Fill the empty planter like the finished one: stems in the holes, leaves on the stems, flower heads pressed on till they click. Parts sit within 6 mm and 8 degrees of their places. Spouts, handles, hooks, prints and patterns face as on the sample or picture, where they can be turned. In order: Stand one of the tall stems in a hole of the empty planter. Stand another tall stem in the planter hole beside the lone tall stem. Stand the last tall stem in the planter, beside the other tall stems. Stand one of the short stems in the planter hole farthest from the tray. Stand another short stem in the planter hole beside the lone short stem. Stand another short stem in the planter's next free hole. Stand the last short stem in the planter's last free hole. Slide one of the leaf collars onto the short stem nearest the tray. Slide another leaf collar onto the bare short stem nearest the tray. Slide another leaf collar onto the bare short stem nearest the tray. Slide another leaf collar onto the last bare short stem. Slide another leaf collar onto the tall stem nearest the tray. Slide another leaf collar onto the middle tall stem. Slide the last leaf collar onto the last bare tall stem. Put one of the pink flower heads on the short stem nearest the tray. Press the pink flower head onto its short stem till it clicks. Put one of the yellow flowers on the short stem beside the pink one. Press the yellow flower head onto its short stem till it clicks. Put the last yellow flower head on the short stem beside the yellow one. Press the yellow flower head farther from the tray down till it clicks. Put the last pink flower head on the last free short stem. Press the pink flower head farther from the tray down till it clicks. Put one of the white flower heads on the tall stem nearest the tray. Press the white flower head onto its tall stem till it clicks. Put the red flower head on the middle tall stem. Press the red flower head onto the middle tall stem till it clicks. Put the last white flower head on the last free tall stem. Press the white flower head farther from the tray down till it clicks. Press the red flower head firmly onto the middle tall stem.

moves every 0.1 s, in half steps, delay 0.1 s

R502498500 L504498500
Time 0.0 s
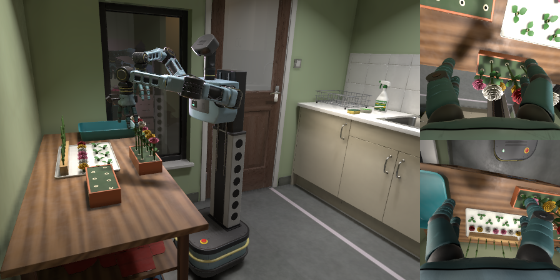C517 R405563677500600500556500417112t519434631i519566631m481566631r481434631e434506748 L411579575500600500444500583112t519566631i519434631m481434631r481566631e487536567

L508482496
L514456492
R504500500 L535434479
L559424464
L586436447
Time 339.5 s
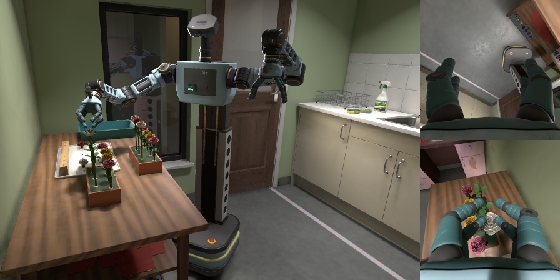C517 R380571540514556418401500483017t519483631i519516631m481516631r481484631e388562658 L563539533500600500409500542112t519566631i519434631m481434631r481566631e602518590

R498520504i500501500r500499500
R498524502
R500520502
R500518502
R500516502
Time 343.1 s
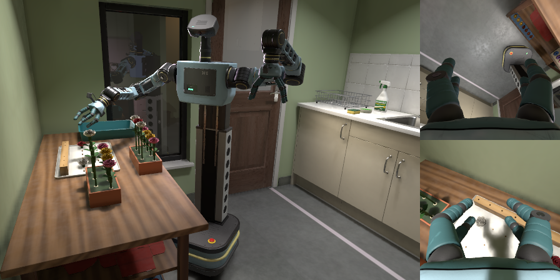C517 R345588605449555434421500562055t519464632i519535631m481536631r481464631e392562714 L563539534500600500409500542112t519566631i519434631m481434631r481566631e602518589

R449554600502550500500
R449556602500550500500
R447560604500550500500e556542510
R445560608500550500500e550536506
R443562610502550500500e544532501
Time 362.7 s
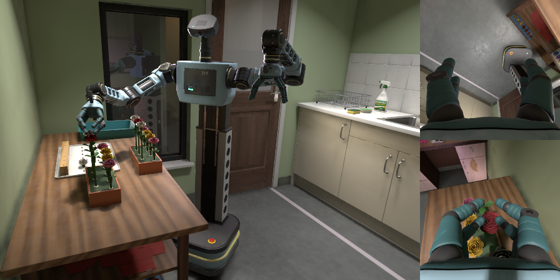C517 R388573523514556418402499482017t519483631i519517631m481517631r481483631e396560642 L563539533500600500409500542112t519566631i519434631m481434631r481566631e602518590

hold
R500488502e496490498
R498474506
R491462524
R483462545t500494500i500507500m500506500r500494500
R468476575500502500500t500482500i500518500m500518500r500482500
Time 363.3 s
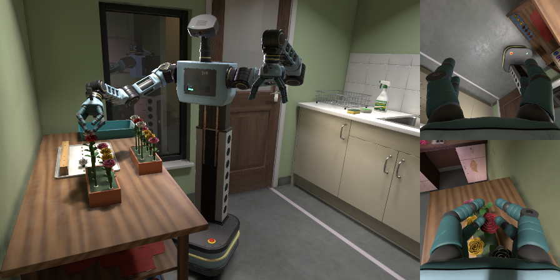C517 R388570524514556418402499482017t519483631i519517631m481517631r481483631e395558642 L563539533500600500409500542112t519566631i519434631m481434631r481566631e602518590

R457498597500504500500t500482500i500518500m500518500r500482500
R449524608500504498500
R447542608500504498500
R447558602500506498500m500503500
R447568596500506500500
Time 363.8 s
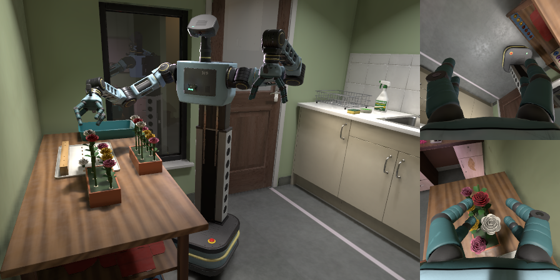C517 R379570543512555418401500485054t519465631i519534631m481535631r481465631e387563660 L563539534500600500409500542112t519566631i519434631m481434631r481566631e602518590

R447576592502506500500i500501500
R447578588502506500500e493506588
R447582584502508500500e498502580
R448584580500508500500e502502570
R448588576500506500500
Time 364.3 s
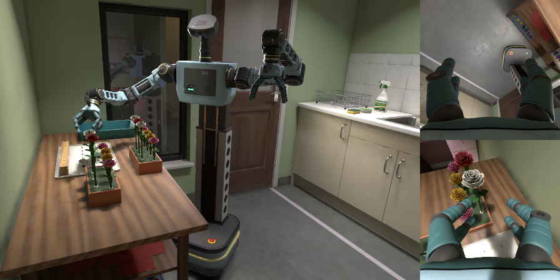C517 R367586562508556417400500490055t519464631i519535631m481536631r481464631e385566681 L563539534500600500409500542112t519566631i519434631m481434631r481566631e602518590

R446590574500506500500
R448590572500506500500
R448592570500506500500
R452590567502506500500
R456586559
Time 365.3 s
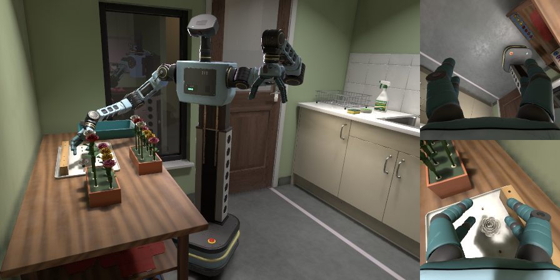C517 R349620587503555417400500496055t519464631i519536631m481536631r481464631e392573693 L563539534500600500409500542112t519566631i519434631m481434631r481566631e602518590

hold
hold
hold
R502498500
hold
hold
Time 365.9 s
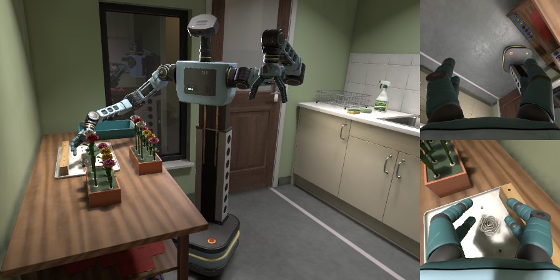C517 R349621587503556417400500497055t519464631i519536631m481536631r481464631e392573693 L563539534500600500409500542112t519566631i519434631m481434631r481566631e602518590

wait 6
R502518502
R502536500
R502550500
R500548500
R502532502
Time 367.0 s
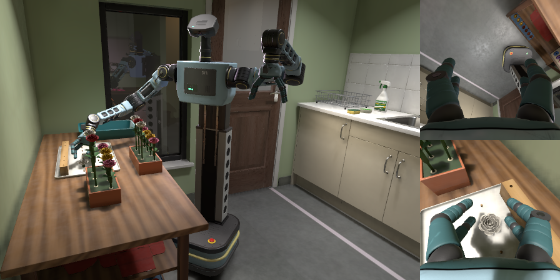C517 R349626587503556417400500497055t519464631i519536631m481536631r481464631e393575690 L563539534500600500409500542112t519566631i519434631m481434631r481566631e602518590

hold
hold
hold
R500500502
Rt500505500i500495500m500495500r500505500
hold
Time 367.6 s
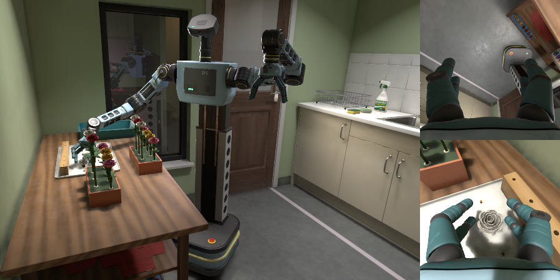C517 R349630587503556417400500497055t519464631i519536631m481536631r481464631e395577689 L563539534500600500409500542112t519566631i519434631m481434631r481566631e602518590

Rt500505500i500495500m500495500r500505500
Rt500501500i500499500m500499500r500501500
Rt500503499i500495499m500495499r500505499
Ri500496499
Rt500503500i500495499m500495499
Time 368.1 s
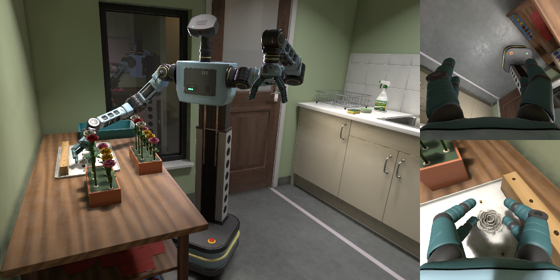C517 R349630587503556417400500497044t519470631i519530631m481531631r481469631e395577689 L563539534500600500409500542112t519566631i519434631m481434631r481566631e602518590

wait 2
Rr500504500
hold
Ri500502500m500498500r500503500
Rt500499500i500502500m500497500r500503500
Ri500502500
Ri500501500r500504500
Ri500501501m500496500e482482505
Re468466509
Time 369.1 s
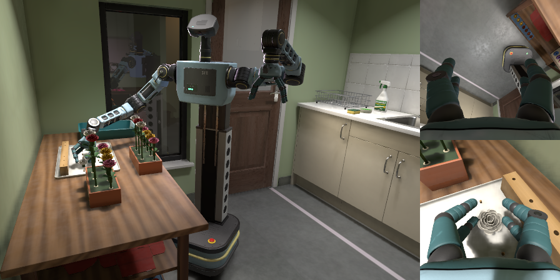C517 R349630587503556417400500497040t519472631i519528630m481530631r481470631e395577689 L563539534500600500409500542112t519566631i519434631m481434631r481566631e602518590

R500498502r500504500e460454509
Rm500495500e462454505
Rr500505499e466456501
Rm500495500e472460497
hold
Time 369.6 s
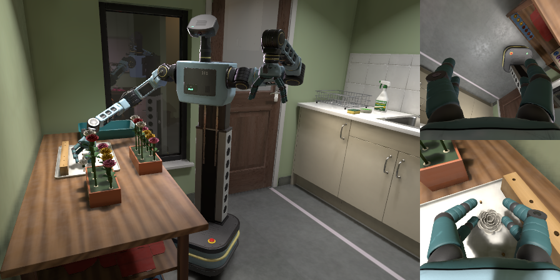C517 R349630586503556417400500497041t519471631i519529631m481529632r481470632e387569690 L563539534500600500409500542112t519566631i519434631m481434631r481566631e602518589

R500498504m500495499r500505499
Rm500494499r500505499
Rr500506499
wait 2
R500492500
R500484502
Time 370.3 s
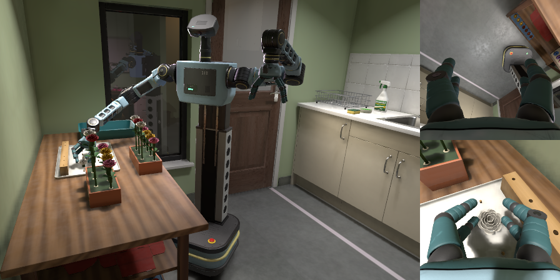C517 R349630587503556417400500497041t519471631i519529631m481529632r481471631e385565690 L563539534500600500409500542112t519566631i519434631m481434631r481566631e602518590

R500472502
R504462500m500494499
R516446488m500494498r500506499
R535432477
R555420464500502500500m500494498
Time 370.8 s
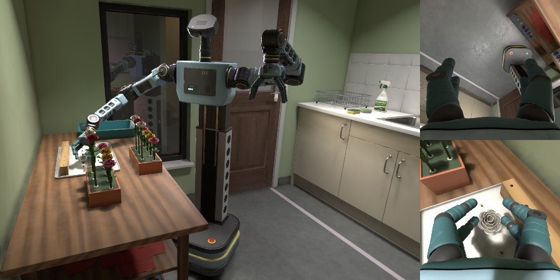C517 R349624586503556417400500497041t519471631i519529631m481528631r481471631e383561692 L563539534500600500409500542112t519566631i519434631m481434631r481566631e602518590

R569412456
R577408452500504500500
R582406450r500507498
R584406451
R582406448500504500500m500495499
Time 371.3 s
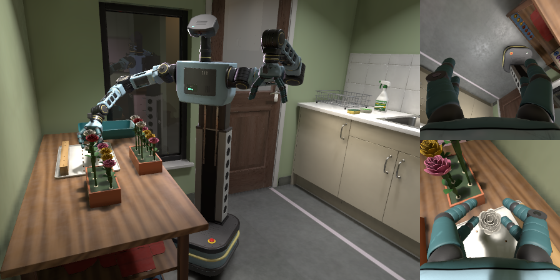C517 R363606577501556417400499499041t519471631i519529631m481528631r481471631e377548693 L563539534500600500409500542112t519566631i519434631m481434631r481566631e602518590

R580406446500506500500
R576406444498506500500
R574410438498506500500e500514446
R570414432498506500500r500506499
R568422422m500495500
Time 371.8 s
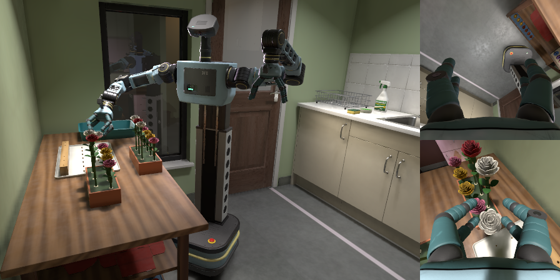C517 R380586565498556417400499502041t519471631i519529631m481528631r481472631e377548687 L563539534500600500409500542112t519566631i519434631m481434631r481566631e602518590

R567428414500504500500
R561440404500504500500
R557450396500506500500
R551464388m500494499
R548476383498504500500e552500376
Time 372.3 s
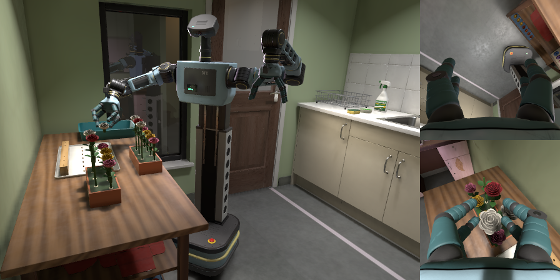C517 R394571545495556418400499506041t519471631i519529631m481529631r481472631e381553664 L563539533500600500409500542112t519566631i519434631m481434631r481566631e602518590

R540492383498504500500e560494384
R533502391r500505500e563490396
R523512413e556490420
R514516438
R505514468m500494499
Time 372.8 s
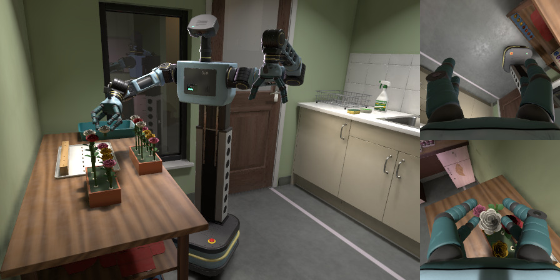C517 R403569520493556418400500508041t519471631i519529631m481528631r481472631e393552640 L563539533500600500409500542112t519566631i519434631m481434631r481566631e602518590

R500506488
R498502500
hold
hold
Rr500506499
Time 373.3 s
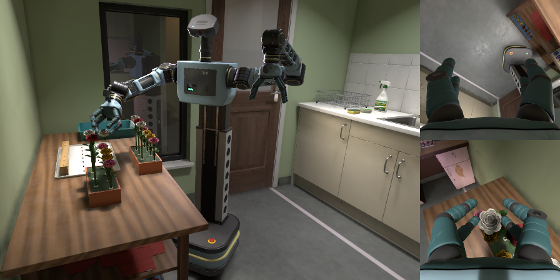C517 R404571516493556417400500508041t519471631i519529631m481528631r481472632e396551636 L563539534500600500409500542112t519566631i519434631m481434631r481566631e603518590

hold
R498500504
R496500506
Rr500506498
hold
hold
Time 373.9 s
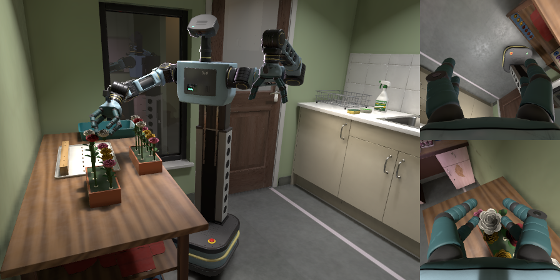C517 R404571516493556417400500508041t519471631i519529631m481528631r481472631e396551637 L563539533500600500409500542112t519566631i519434631m481434631r481566631e602518590

hold
hold
Rm500494498
hold
Rr500505499
Rm500495499
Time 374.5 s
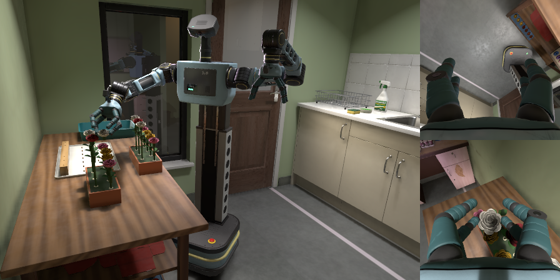C517 R404571516493556417400500508041t519471631i519529631m481528631r481472631e396551637 L563539533500600500409500542112t519566631i519434631m481434631r481566631e602518590

R498498500
R486500486
R471500469
R461502459
R463504457
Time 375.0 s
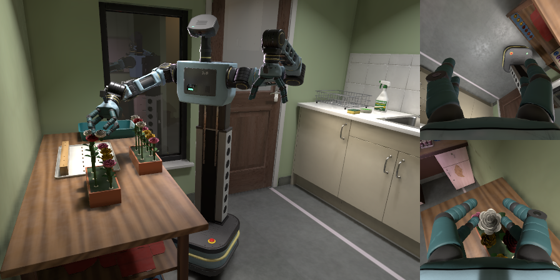C517 R401571512493556417400500508041t519471631i519529631m481528631r481472631e398550635 L563539534500600500409500542112t519566631i519434631m481434631r481566631e602518590

R471504467
R481506481m500495500
R490508494
R496510500r500506500
R500510502
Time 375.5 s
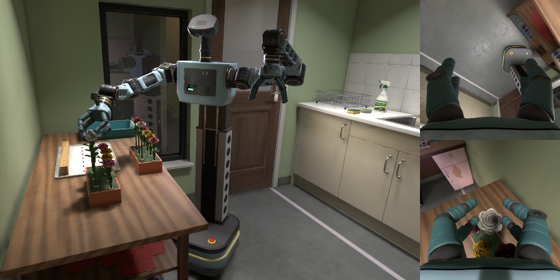C517 R396573506493556417400500508041t519471631i519529631m481529631r481471631e403547629 L563539533500600500409500542112t519566631i519434631m481434631r481566631e603518590

R500510504
R500510504
R500508504r500508499
Rm500492499
Rm500492498r500509498
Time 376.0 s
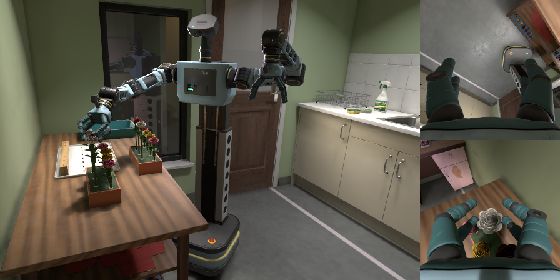C517 R396575506493556417400500508041t519471631i519529631m481530632r481470632e404548628 L563539533500600500409500542112t519566631i519434631m481434631r481566631e603518590

R498500504
Rm500491498r500510498
hold
Rr500510498
R500498506m500490498
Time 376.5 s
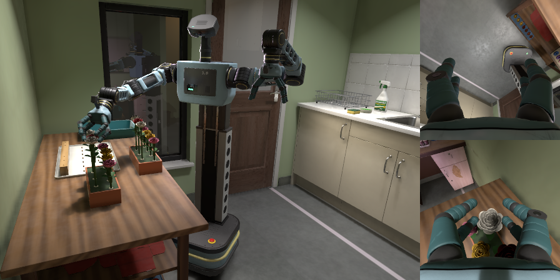C517 R396575506493556417400500508041t519471631i519529631m481530631r481470632e404548628 L563539533500600500409500542112t519566631i519434631m481434631r481566631e603518590

R500502508r500510497
R500508510t500495501i500505500m500495499r500505498
R500510508t500494500i500506500m500497499r500503498
R500508506m500498499r500502498
Rm500499499r500502499
